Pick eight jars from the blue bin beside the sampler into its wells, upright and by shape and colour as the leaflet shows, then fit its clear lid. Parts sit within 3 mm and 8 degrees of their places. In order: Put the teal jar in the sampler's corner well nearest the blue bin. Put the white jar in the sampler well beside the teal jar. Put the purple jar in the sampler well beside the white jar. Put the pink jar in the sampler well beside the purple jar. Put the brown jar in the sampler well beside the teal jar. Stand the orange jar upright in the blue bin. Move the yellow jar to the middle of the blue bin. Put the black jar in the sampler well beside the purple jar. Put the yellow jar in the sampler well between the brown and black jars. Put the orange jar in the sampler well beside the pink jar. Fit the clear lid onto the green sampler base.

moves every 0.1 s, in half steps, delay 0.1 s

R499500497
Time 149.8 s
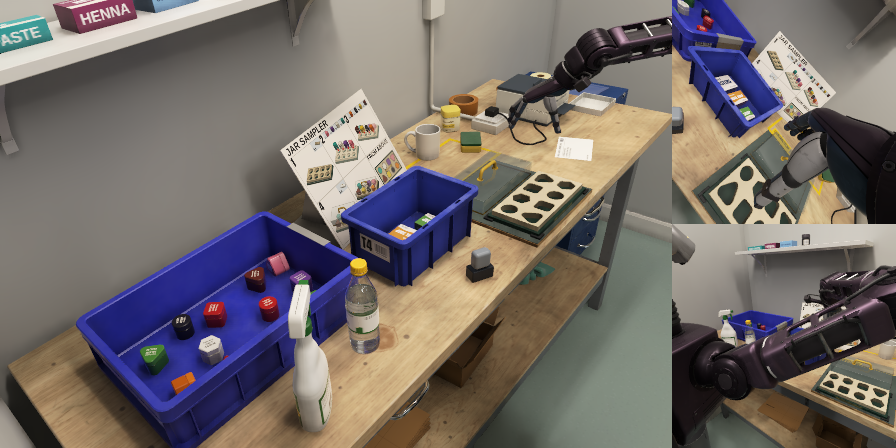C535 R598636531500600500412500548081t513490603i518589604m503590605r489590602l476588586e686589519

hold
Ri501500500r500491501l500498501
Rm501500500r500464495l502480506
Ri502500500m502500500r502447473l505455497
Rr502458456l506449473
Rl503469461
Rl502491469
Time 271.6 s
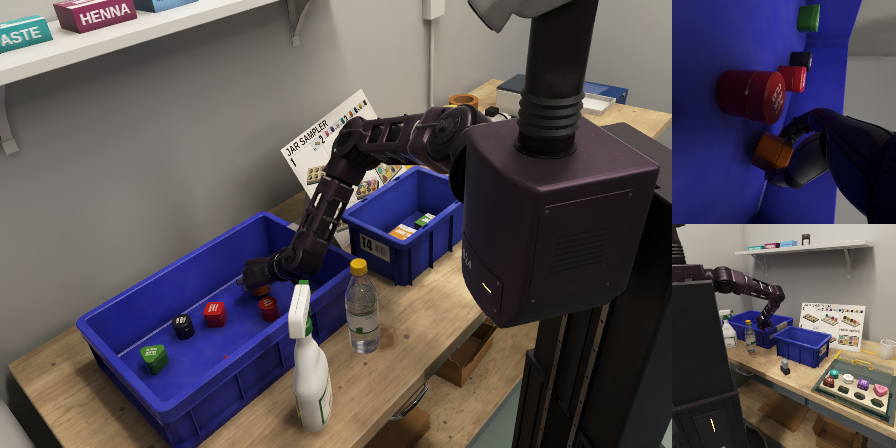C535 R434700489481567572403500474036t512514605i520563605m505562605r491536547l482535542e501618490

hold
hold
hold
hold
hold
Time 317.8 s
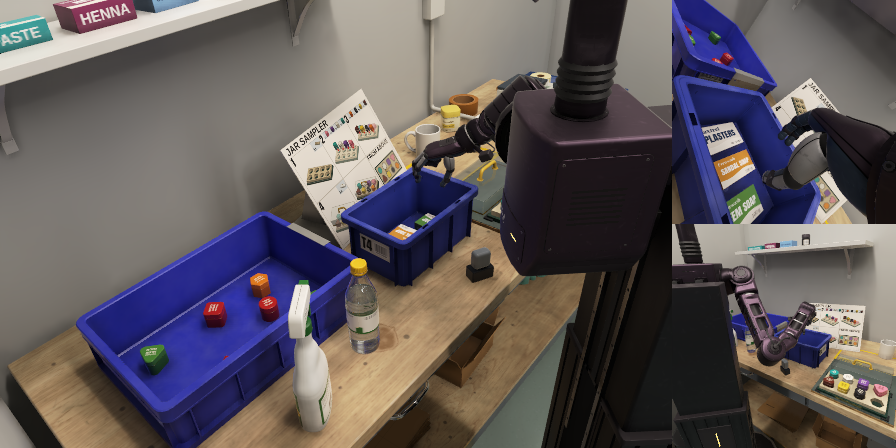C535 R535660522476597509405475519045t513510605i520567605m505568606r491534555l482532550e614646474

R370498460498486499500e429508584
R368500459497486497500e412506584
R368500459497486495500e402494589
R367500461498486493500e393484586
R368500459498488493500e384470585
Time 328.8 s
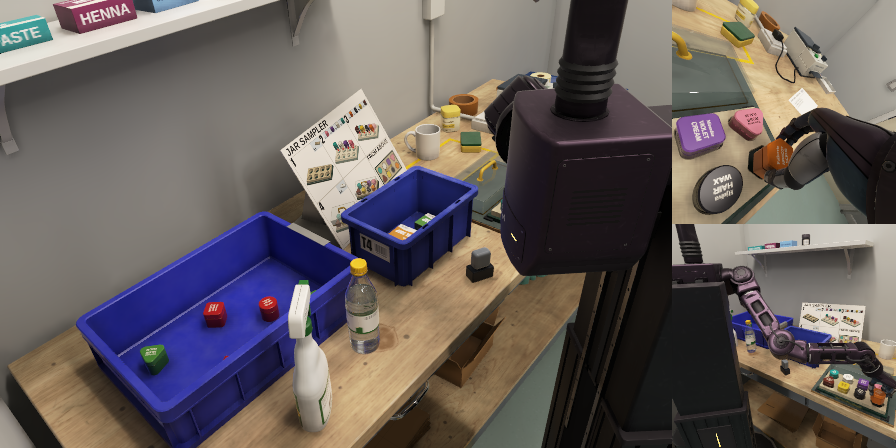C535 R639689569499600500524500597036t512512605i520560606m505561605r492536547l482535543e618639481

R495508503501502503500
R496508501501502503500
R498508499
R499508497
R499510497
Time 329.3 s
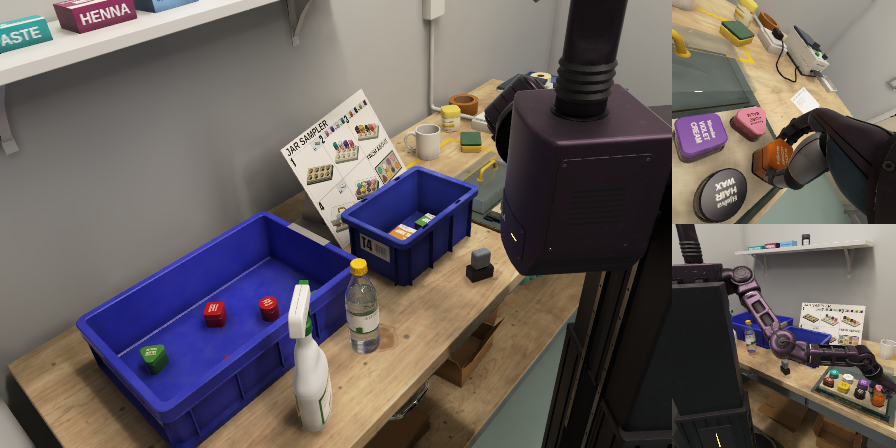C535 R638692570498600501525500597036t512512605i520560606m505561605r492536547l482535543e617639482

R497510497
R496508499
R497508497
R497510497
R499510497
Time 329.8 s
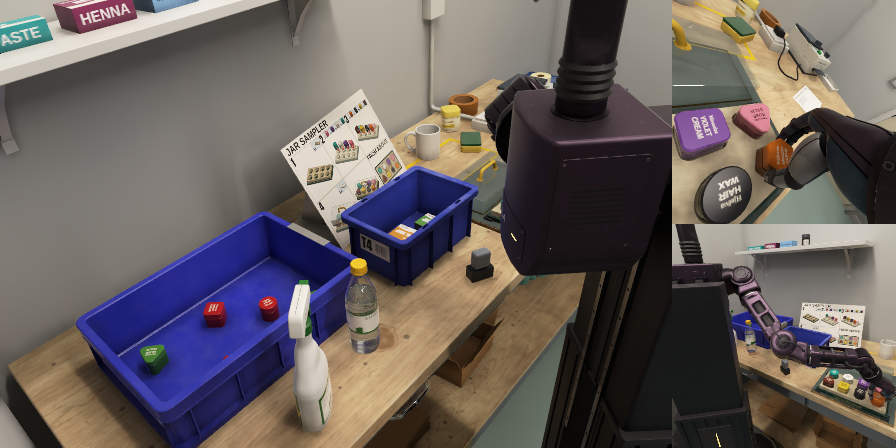C535 R638695570498600501525500597036t512512605i520560606m505561605r492536547l482535543e616640483

R498506499
R497502497
R497500497
hold
hold
Rt501513498i499493498m500494498
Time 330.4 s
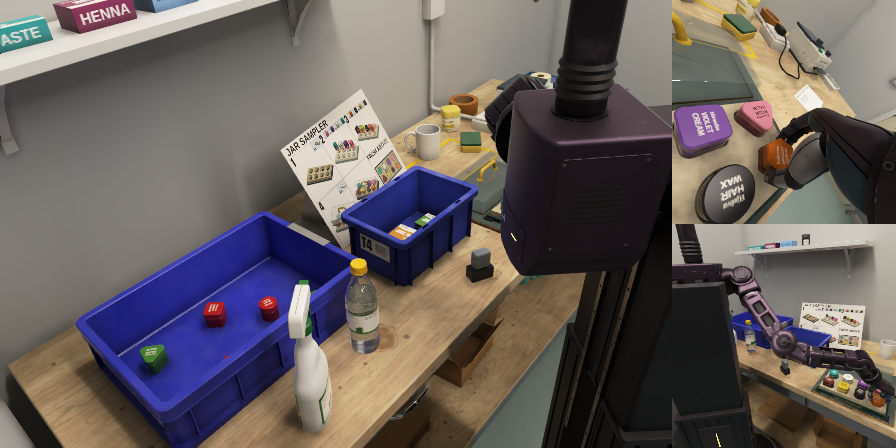C535 R638696570498600501525500597038t512511605i520561606m505561606r492536547l482535543e615640484

Rt500503500i500498500m500498500
Rt500498500i500502500m500502500
Rt500497500i500504500m500504500
Rt500494500i500509500m500508500r500500501l500500501
Rt500495500m500507500r500499504l500499503
Rt501500500r500499503l501497503
Rt501503500i500501500r500498505l500499503
R496490499500498500500r500500503l500500502
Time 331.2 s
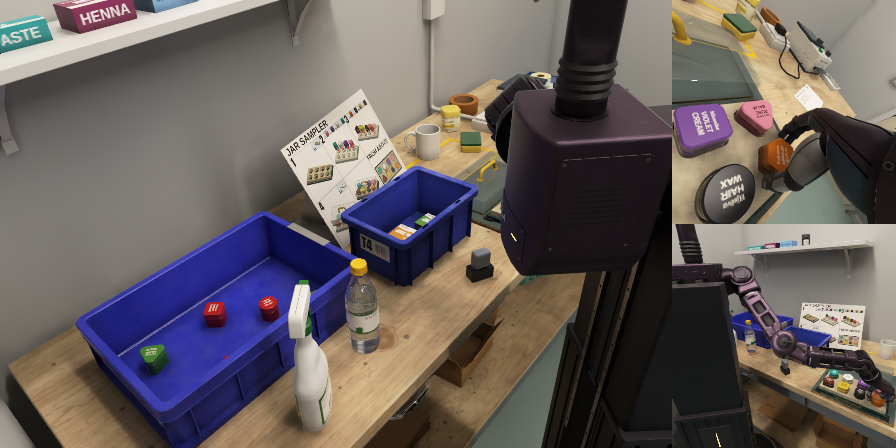C535 R638696570498600501525500597051t512507605i520570606m505570606r492535550l482533545e615640484

R492464499502494501500r500500503l500500501
R478446503503484499500r500500502l500500501
R446448511505464497500l500500501e506496496
R415462522509448499500
R400474527511442499500r500499501l501500501
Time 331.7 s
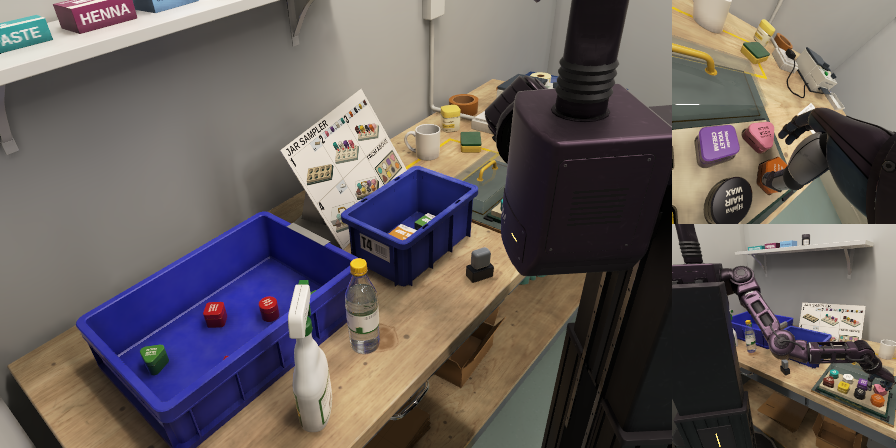C535 R631687572498600503507497600049t513509605i520570606m505570606r492535554l481533548e617639482

R395482528511438499500l501499502
R398486527510440501500
R397488529509440503500r500500501
R397488529509440505500
R402490526509442505500
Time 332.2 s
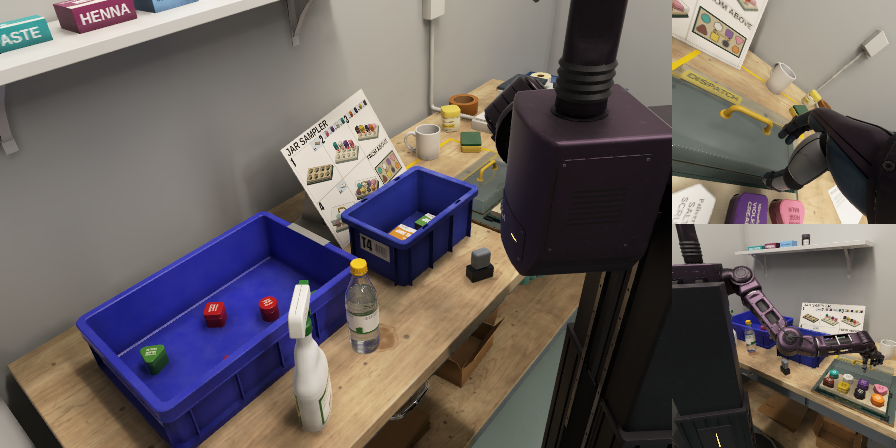C535 R604683580494599511453488587049t513509605i520570606m505570606r492534555l482532550e613638489

R421496520507454504500
R447498514505470504500
R473498506502486501500
hold
R499498496500500500500
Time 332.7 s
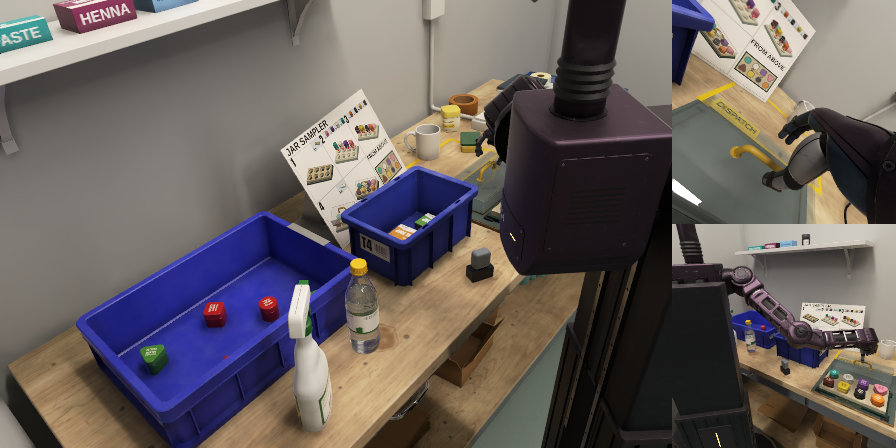C535 R589682585488599512430483569049t513509605i520570606m505570606r492534556l482532550e606636499

hold
hold
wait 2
Rt500508500i500492500m500495500
Rt500510500i500490500
Rt500504500i500495500m500494500
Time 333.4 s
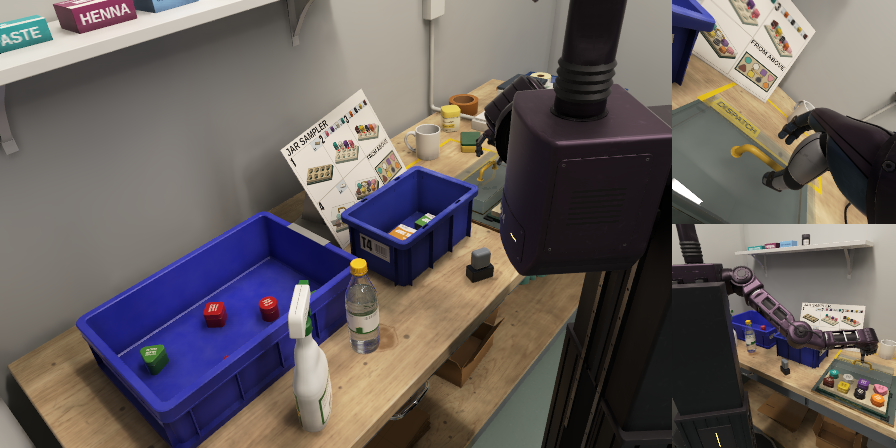C535 R589682584488598512430483569046t513510605i520568606m505569606r492534556l482532550e606636499

Rt500504500i500496500m500494500
Rt500501499i500497499m500499499
Rt500507499i499495499m500498499r500500499l500501500
R497502497t500501500i500499500r499500500
R494516498t500506499i500497499m500495499r500500499
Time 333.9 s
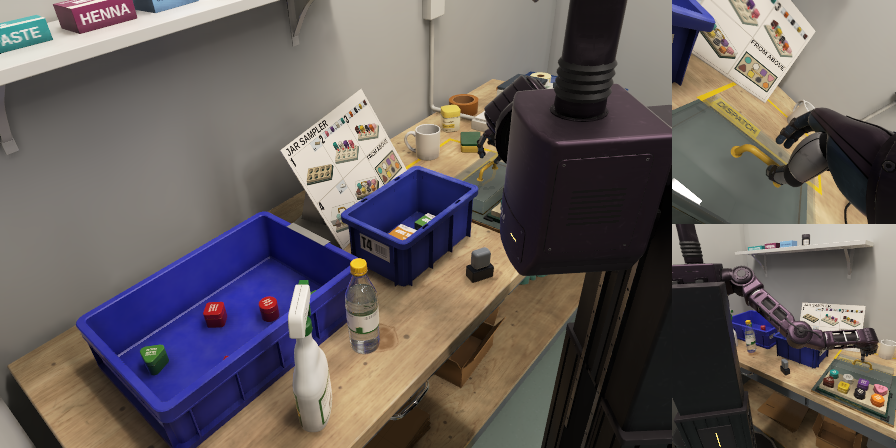C535 R589682584488598512430483569029t513519604i520559605m505562605r492534556l482533550e606636499

R494526498t500499500i500502500m500498500
R494524498r500500501
R497518497r500500501
R497512497
R497506497
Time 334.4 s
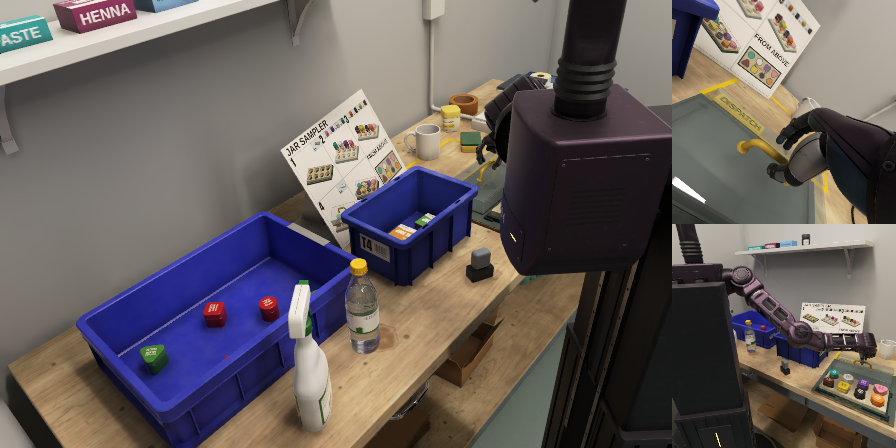C535 R588688584488598512430483569027t513520604i520560605m505559605r492534556l482533550e603638500

hold
R499500497
hold
hold
Rt500504500i500496500m500496500
hold
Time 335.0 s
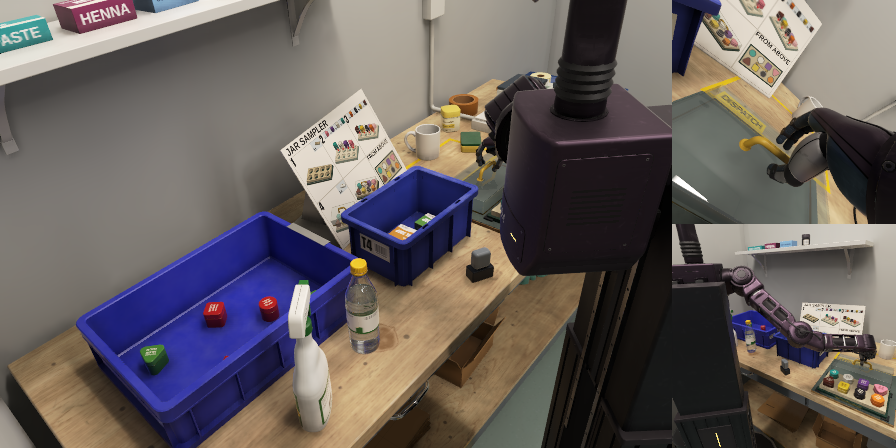C535 R588689585488598512430483569028t513520604i520560605m505559605r492534556l482533550e603638500

Rt500504500i500496500m500496500
Rt500503500i500496500m500496500
Rt500503500i500496500m500496500
Rt500503500i500496500m500496500
Rt500503500i500496500m500496500
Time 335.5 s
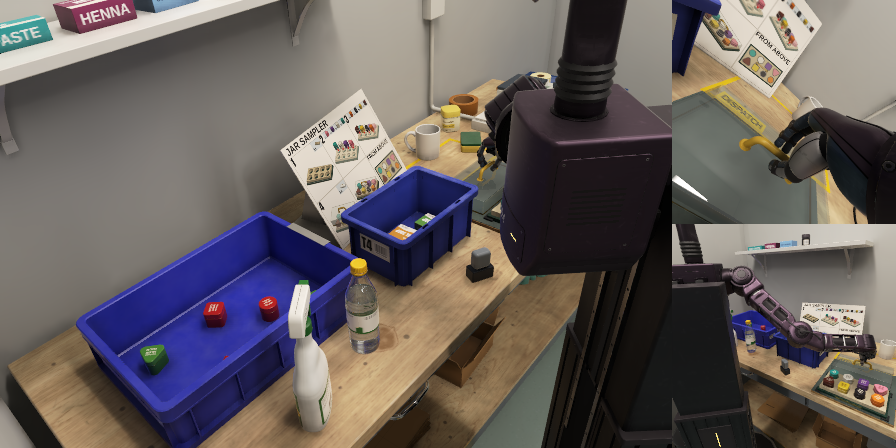C535 R588689584488598512430483569015t513525604i520553605m505553605r492534556l482533550e603638500

Rt500503500i500496500m500496500
Rt500503500i500495500m500496500
Rt500504500i500495500m500498500
Ri500498500m500501500
Rt500504499i500498499m500498499r500500499
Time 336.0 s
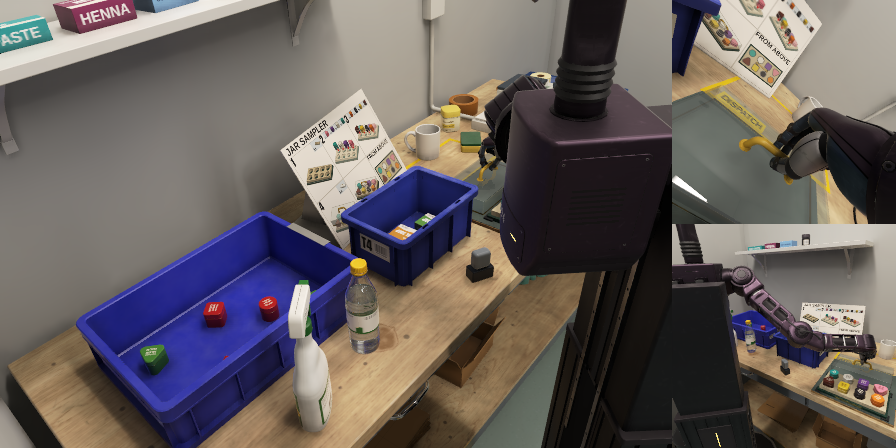C535 R588689585488598512430483569007t513529605i520548606m505549605r492534556l482533550e603638500

Rt501510496i499495497m499494497r500500498l500500498
Rt501515494i498492496m499492496r500500497
hold
Rr500500498l501500498
Rm500494498r500500498
Ri499492498r500500498l501500498
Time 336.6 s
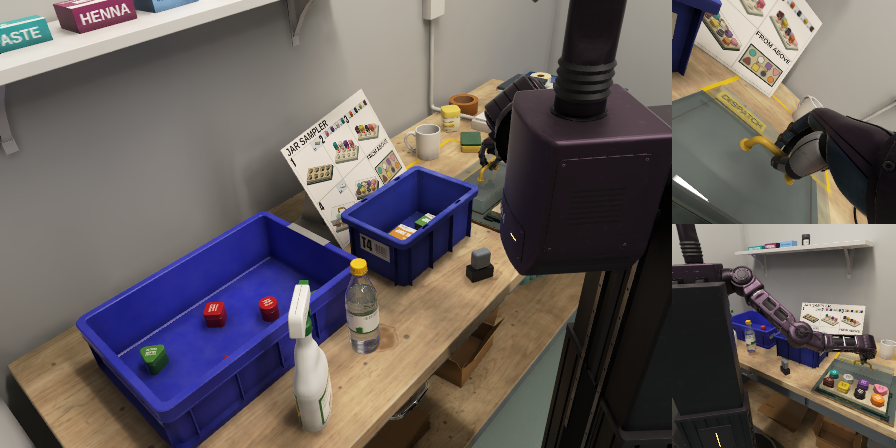C535 R588689585488598512430483569005t513530604i519547605m505548604r492534552l482533547e603638500

hold
R497494497m500493497r500500498l500500498
R497486497
R497476495500498500500
R497460495r500501498l500501499
R499442496
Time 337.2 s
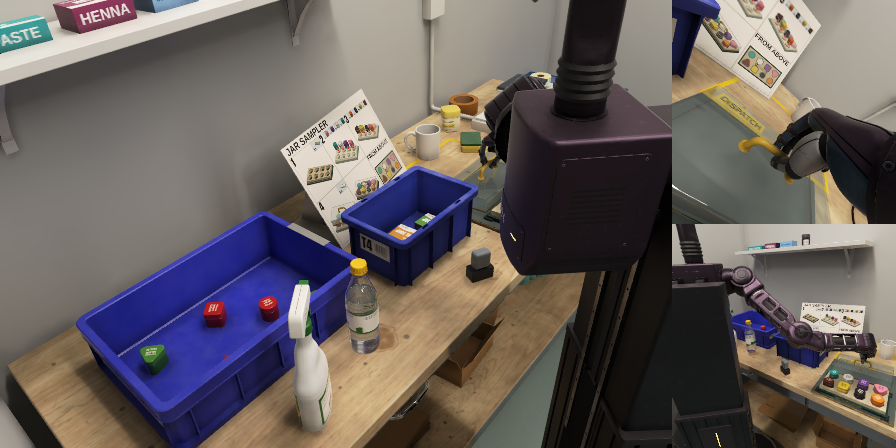C535 R588687584488598512429483569005t513530604i520547605m506548605r492534550l482533544e604637499

R502422494
R506412487
R516414478t502515495r499501499l500501499
R526422467
R538444456
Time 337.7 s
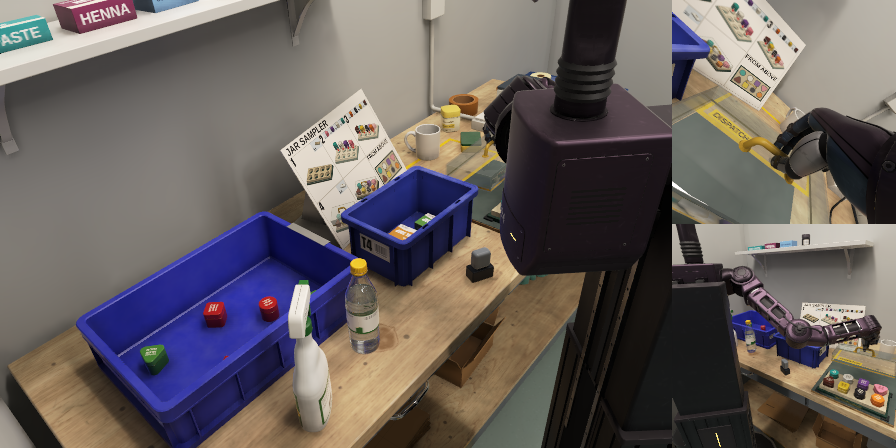C535 R591667582488598512429483568005t513530604i520547605m506548605r492535548l482535543e613632496

R547468448
R553496442
R557520439
R557534437
R552538441
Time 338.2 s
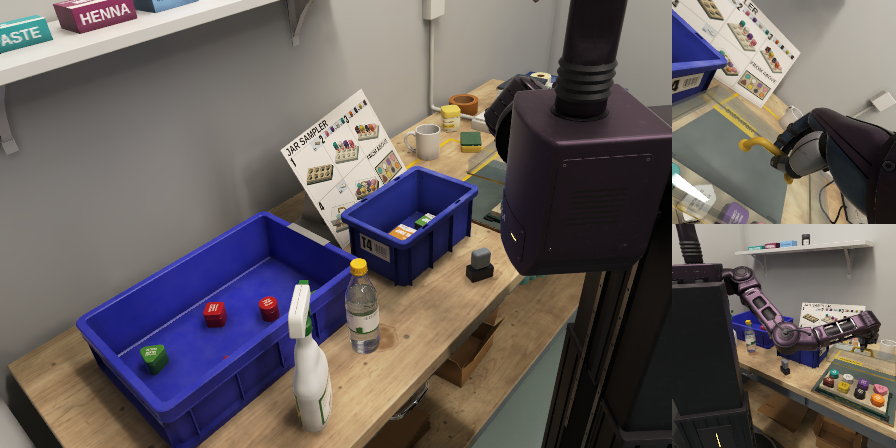C535 R604662569487598512429482568005t513530604i520547605m506548605r491535547l482535543e622632484

R541538453
R531534464
R519526475
R510516484
R503506492
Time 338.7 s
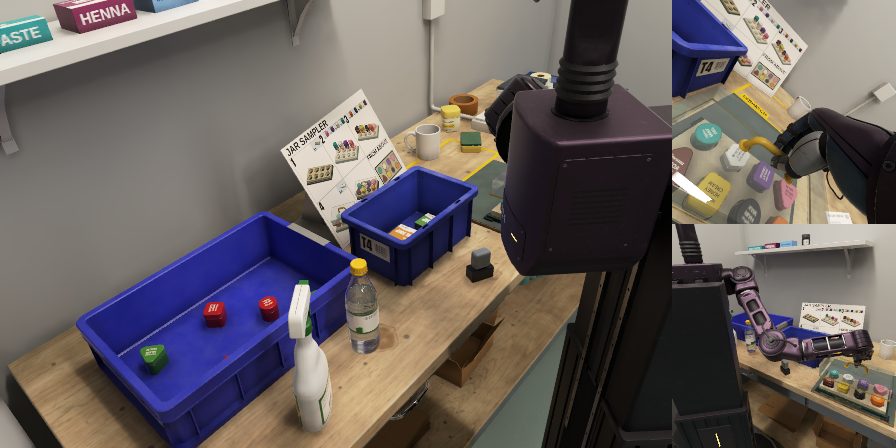C535 R615671558487598512429482568005t513530604i520547605m506548605r491535547l482535543e624636474

hold
hold
hold
hold
hold
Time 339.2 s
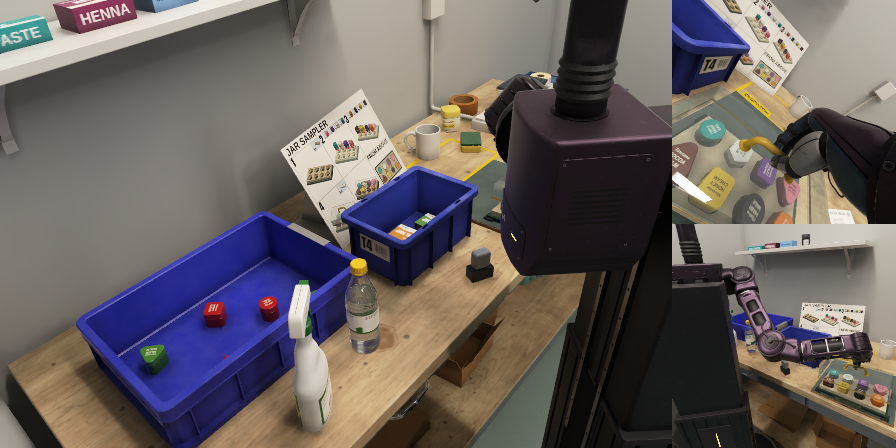C535 R615673557487598512429483568005t513530604i520547605m506548605r491535547l482535543e623636473

hold
R499498497
R499504497502502501500
R499508497502504501500
R499508497502504501500
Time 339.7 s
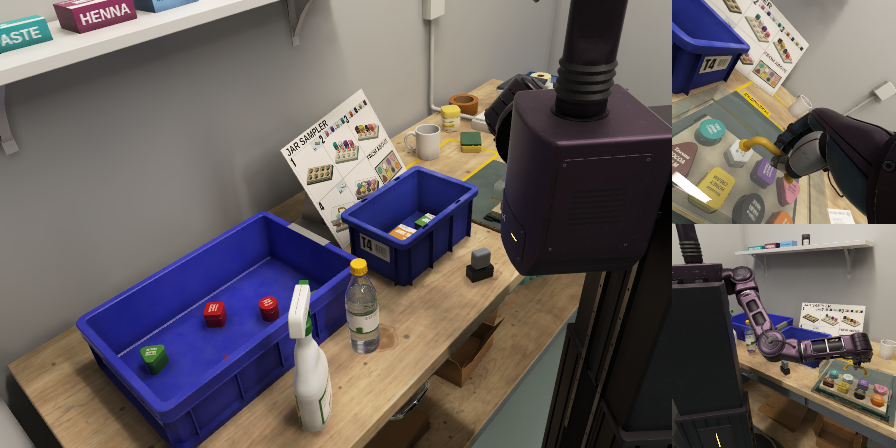C535 R616673557487598512430482569005t513530604i520547605m506548605r491535547l482535543e623636473

R499508497502502501500
R497510497502502501500
R497510497
R499510497
R499508497
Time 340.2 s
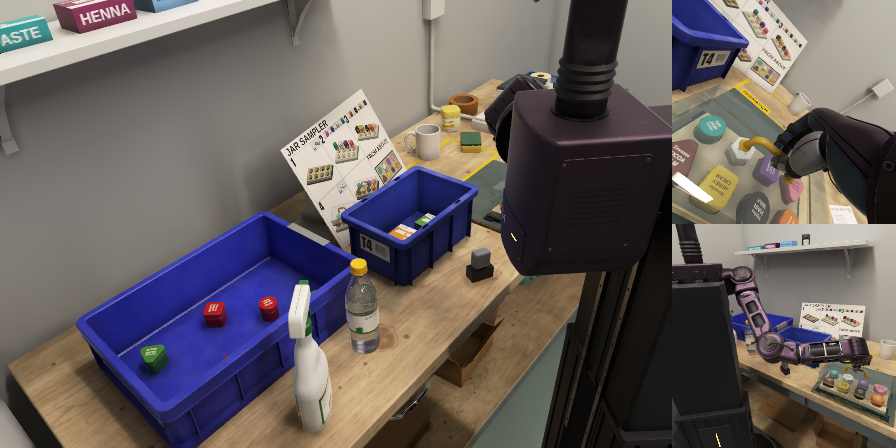C535 R616676557487598514431481570005t513530604i520547605m506548605r491535547l482535543e622638473

R496508499
R496508499
R497510497
R499510497
R499508497
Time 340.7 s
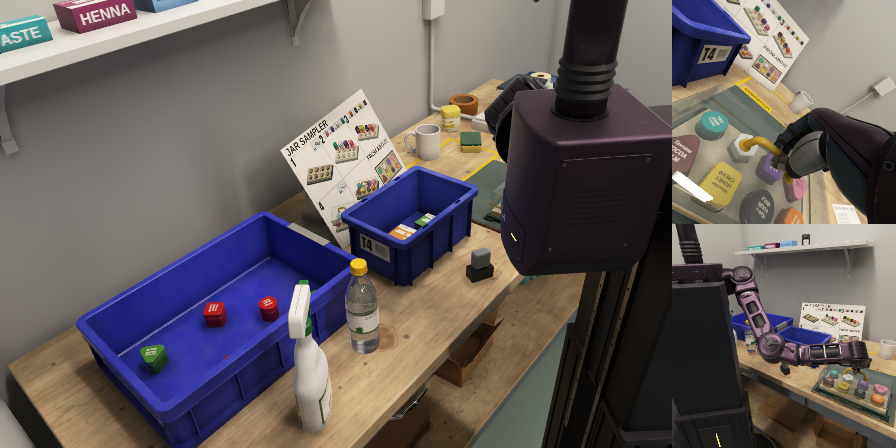C535 R616679557487598514431481570005t513530604i520547605m506548605r491535547l482535543e621639473

hold
hold
hold
hold
hold
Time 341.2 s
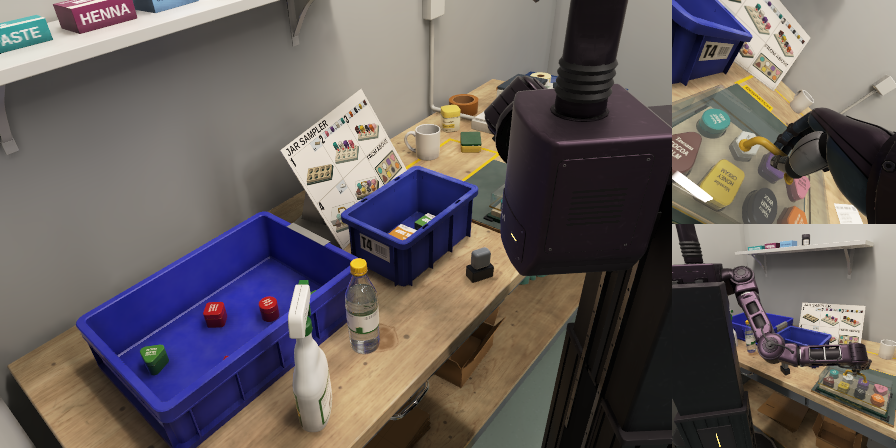C535 R616681557487598514431481570005t513530604i520547605m506548605r491535547l482535543e621640473

hold
hold
R497498497
R497500497t503515494i498492496m499494497r500501499
R497502497503500499500
R497504497
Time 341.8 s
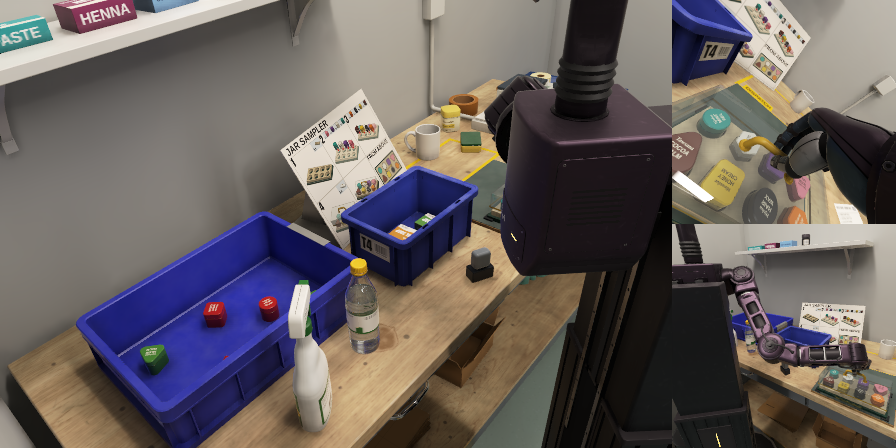C535 R616681557487598514431481570004t513530604i520547605m506548605r491535547l482535543e621640473

R497506497
R499508497
R498510499
R496508499
R497512497
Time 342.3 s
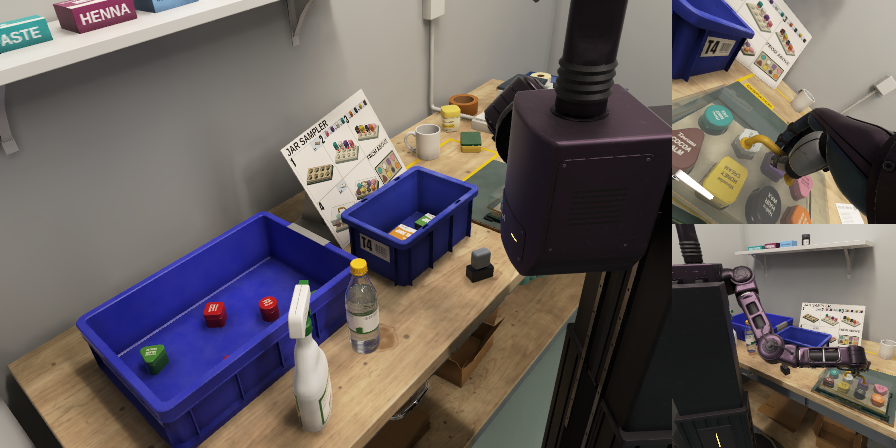C535 R616683557487598515431480570003t514531604i519547605m505547604r491536547l482535543e620641473

R498512499t501512495m500495498
R498508499t500509497i499493498m500497499
R497504497i499495498m500497499
Ri499494498
Rt500508497m500497499
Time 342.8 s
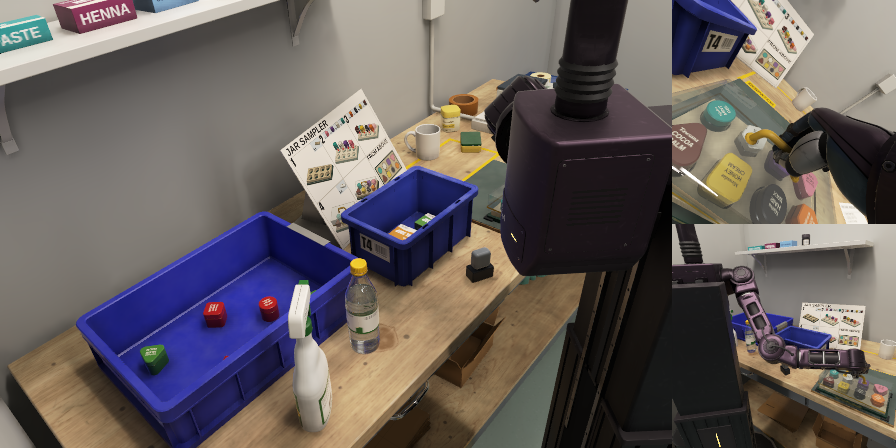C535 R616686557487598515431480570000t514538602i519544604m505543603r491536547l482535543e619642473

hold
R499498497i499493498
Rm499497499
Rt500508497
R499496497t500509496
R499492497i498493497m500497498
R498488499
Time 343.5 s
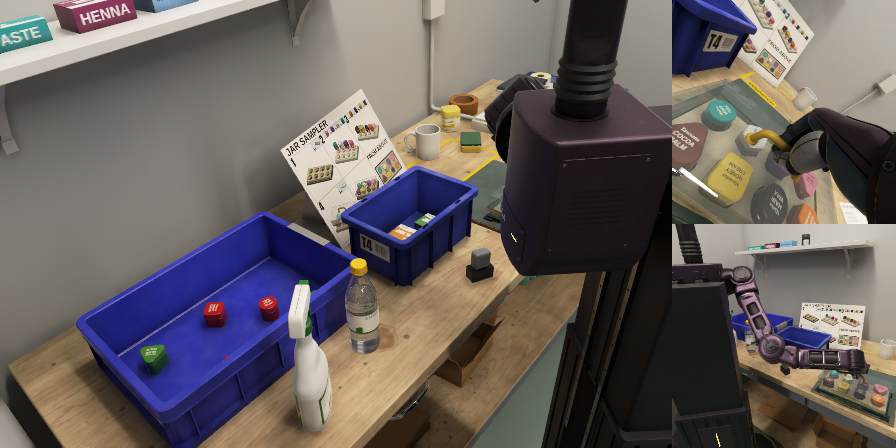C535 R616686557487598515431480570000t514538602i520544605m504541603r491536547l482535543e619642473

R496486499
R497488497m500497499
R497490497
hold
hold
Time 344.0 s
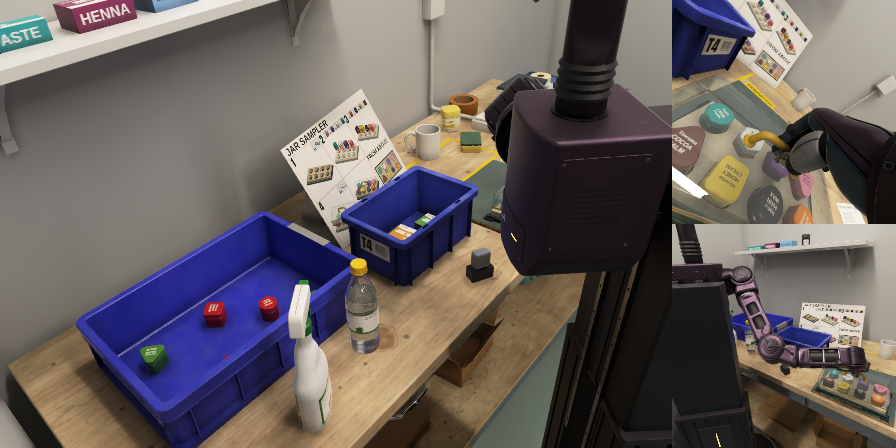C535 R616684557487598515431480570000t514538602i520544605m505541603r491536547l482535543e620641473

hold
hold
hold
hold
hold
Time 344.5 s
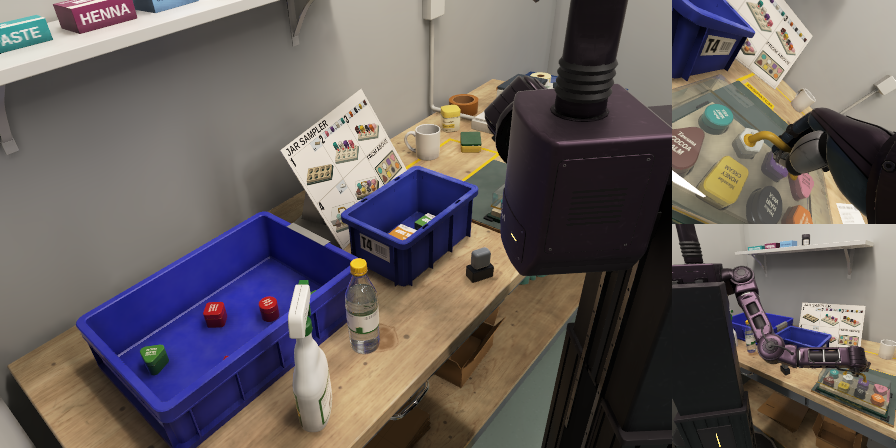C535 R616684557487598515431480570000t514538602i520544605m505540603r491536547l482535543e620641473

R499498497501500498500
R499498497503502497500
R497496497506504496500
R497496495506504494500
R497498495506502496500
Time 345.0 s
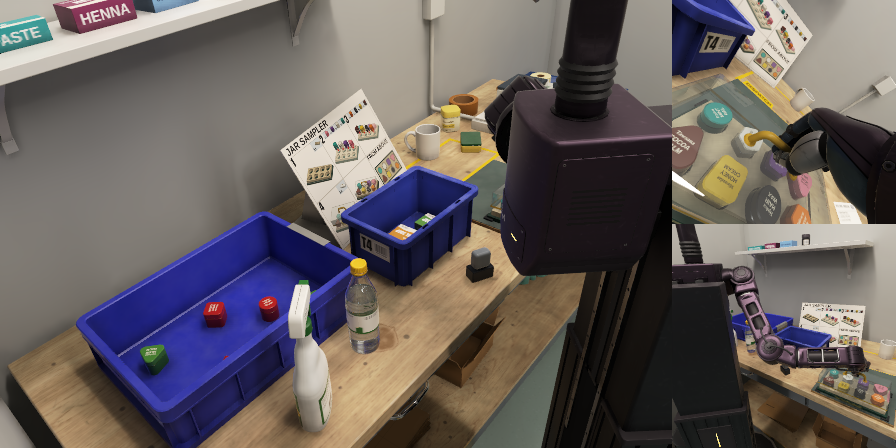C535 R616683558489598517432480571000t514538602i520544605m505540603r491536547l482535543e620641472

R499498497
hold
hold
hold
hold
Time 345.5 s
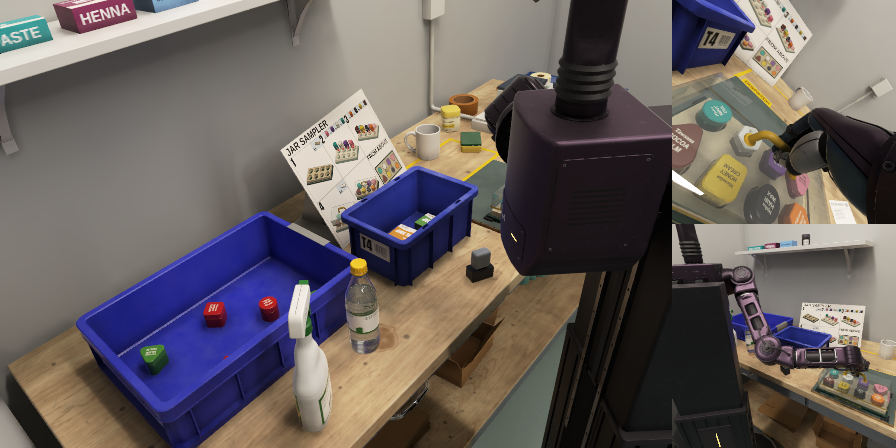C535 R616684558491598520432480571000t514538602i520544605m505541603r491536547l482535543e620642470

hold
hold
R497500497503502499500
R497502497505504497500e489512494
R497504497505506497500
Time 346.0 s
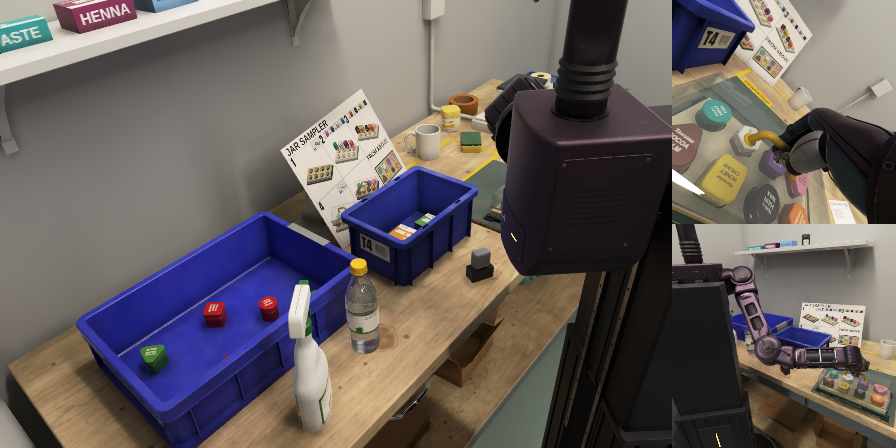C535 R616684558492598520432480571000t514538602i520544605m505541603r491536547l482535543e619642470

R497508497
R497508497503502499500
R496508499
R496510499
R499510497
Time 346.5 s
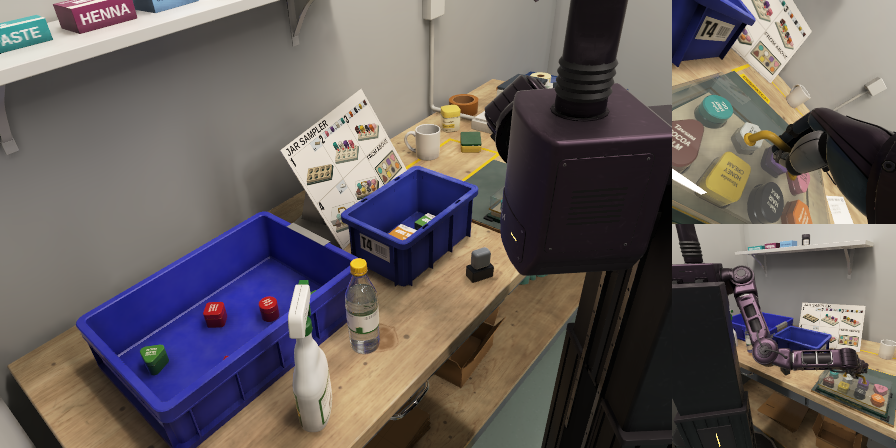C535 R616686557494597523434478572000t514538602i520544605m505541603r491536547l482535543e617645468

R499508497
R497508497
R497508497
R499504497
hold
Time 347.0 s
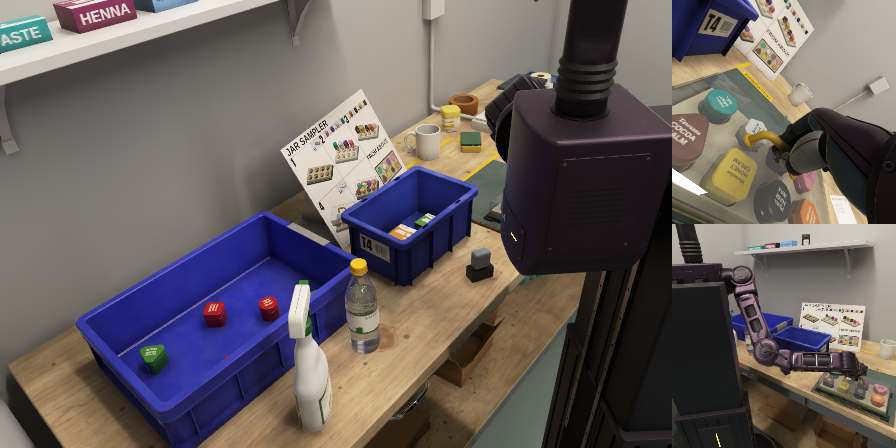C535 R616689557494597523434478572000t514538602i520544605m505541603r491536547l482535543e616646469

hold
R497500497t500505498i499496499m500498499
Rt500501500i500499500m500499500
Rt500498500i500502500m500502500
Rt500496500i500504500m500504500
Rt499490500i500509500m500511500r500500501l500500501
R498498499t499483502i500514500m500518502r500499503l500499503
Rt499485502i500514500m500516502r500498506l501497504
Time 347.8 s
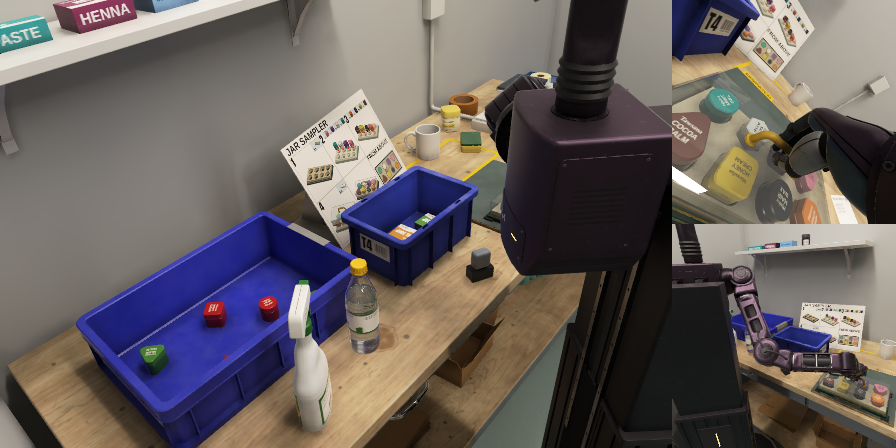C535 R616690557494597523434478572002t514533602i520549605m505545603r491536547l482535543e616646469

Rt499487501m500511501r500500504l500499503
Rt499488501r500500502
Rt499488501m500502500r500500502l500500501
Rt500489501l500500501
Rt500489501l500500501
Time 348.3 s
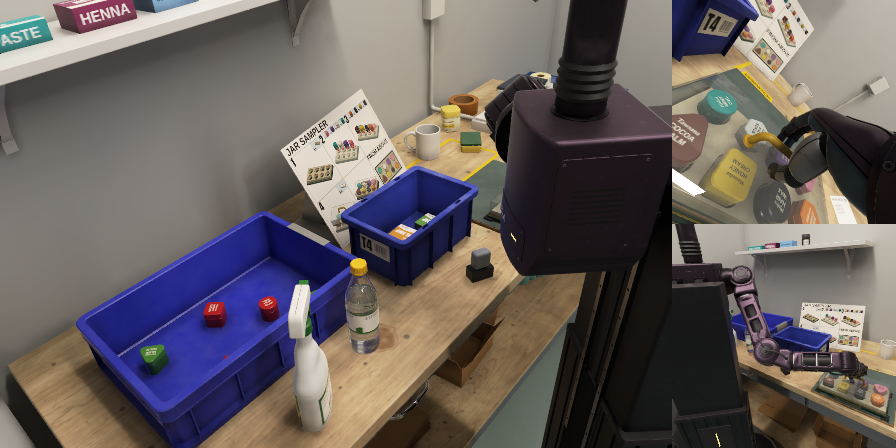C535 R616689558494597524434478572030t513520603i520562605m505562605r492535552l482534547e616646469

R499492496r500500502l500500501
R499468496t500490501l500500501
R497436495t500497501
R494406492t500504500r500499501l501500501
R489394482t500506500
